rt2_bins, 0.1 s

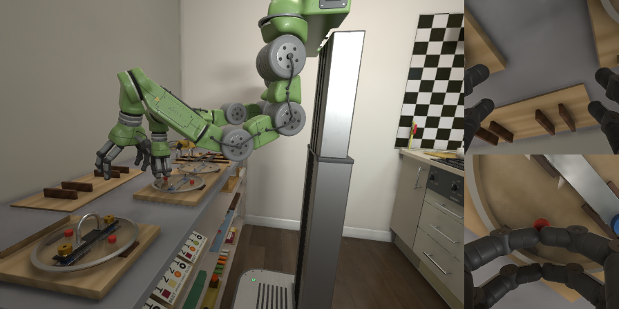R 517 127 55, 0 0 -100, -71 70 0, 0, tips 18 -9 131, 18 6 131, -18 6 132, -18 -7 132. L 518 337 150, 32 -13 -94, 39 92 0, 96, tips 18 56 146, 18 -56 146, -18 -55 147, -18 56 147. Base. Camera 71 898 344, 20 -96 -22, -98 -21 3

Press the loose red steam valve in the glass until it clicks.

0 128 127 124 128 128 128 254 128 126 128 128 126 127 128 125 127 128 128 127 128 128 128 128 128 128 61 128 128 128 128 128 128 128 128 128 128 128 128 128 128 128
